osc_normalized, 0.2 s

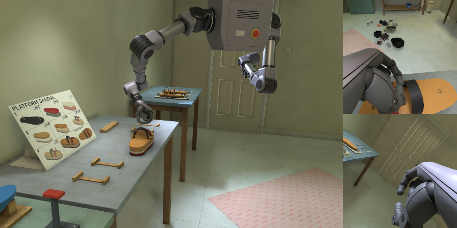R 379 -318 314, 38 -16 -91, 83 -37 41, 5, tips 16 32 108, 22 61 109, 5 44 74, -11 40 66, -27 38 59. L 19 498 112, -49 28 -83, 34 93 11, 0, tips 15 -40 108, 21 -50 110, 5 -44 68, -12 -41 60, -27 -38 54. Base. Camera -1275 765 526, 92 -30 -26, -30 -95 3

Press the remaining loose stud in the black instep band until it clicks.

[0.000, 0.000, 0.000, 0.000, 0.000, 0.000, 0.89, 0.000, 0.000, 0.000, 0.000, 0.000, 0.000, 0.000, 0.000, 0.000, 0.000, 0.000, 0.000, 0.000, 0.000, 0.000, -0.006, 0.038, -0.002, 0.007, 0.003, 0.236, 1.00, 0.000, 0.000, 0.000, 0.000, -0.011, 0.004, 0.000, 0.000, 0.000, 0.000, 0.000, 0.000, 0.000, 0.000, 0.000, 0.000, 0.000, 0.000]
